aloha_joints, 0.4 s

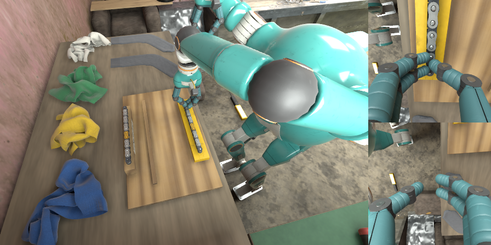R joints 154 94 -65 130 141 -110 91, 289 -232 228, 0 0 -100, 99 -17 0, 18, tips 0 -18 145, 12 17 146, -12 17 147. L joints 151 31 -95 96 -62 75 81, 414 -96 58, 1 0 -100, 99 -16 1, 0, tips 0 7 144, 12 -7 146, -12 -7 146. Torso joints 293. Base. Camera 601 334 550, -23 -57 -79, -93 38 1
[2.644, 0.539, -1.657, 1.676, -1.085, 1.313, 1.417, 0.00, 0.000, 0.007, 0.144, 0.012, -0.007, 0.146, -0.012, -0.007, 0.146, 2.686, 1.641, -1.129, 2.262, 2.468, -1.916, 1.582, 0.14, 0.000, -0.018, 0.145, 0.012, 0.017, 0.146, -0.012, 0.017, 0.147, 0.293, 0.000, 0.000, 0.000]

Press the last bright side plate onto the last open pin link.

[2.671, 0.648, -1.627, 1.723, -1.047, 1.373, 1.374, 0.12, 0.000, 0.020, 0.145, 0.012, -0.018, 0.146, -0.012, -0.019, 0.147, 2.687, 1.640, -1.129, 2.262, 2.468, -1.916, 1.583, 0.14, 0.000, -0.018, 0.145, 0.012, 0.017, 0.146, -0.012, 0.017, 0.147, 0.293, 0.000, 0.000, 0.000]
